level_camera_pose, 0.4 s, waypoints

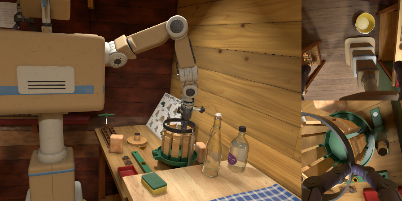R 185 434 1113, -1 95 30, 0 30 -95, 0, tips 0 -7 145, 0 6 145. L -658 64 1305, 0 100 0, 94 0 33, 126, tips 0 75 146, 0 -74 147. Base. Camera 1476, 2 25 97, 100 -6 0
R546608528499595530500530405000t500500500i500500500 L335516576500600500594500533126t500500500i500500500 B500500500

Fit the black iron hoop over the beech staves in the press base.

R546612528499596528499528404000t500536473i500455461
